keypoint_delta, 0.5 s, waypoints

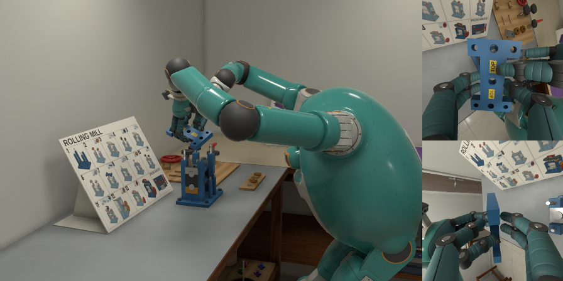R -76 295 1551, -52 55 -66, 19 82 54, 26, tips 0 -22 145, 12 21 146, -12 21 146. L -67 308 1516, 10 84 53, 66 -45 59, 33, tips 0 25 145, 12 -26 146, -12 -26 146. Base. Camera 1369, 0 22 98, 100 1 0

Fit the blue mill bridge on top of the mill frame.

R540458551499497497501504502t500499500i500500501m500500500 L500498500491506491510493508t500469485i500527490m500527490 B500500500
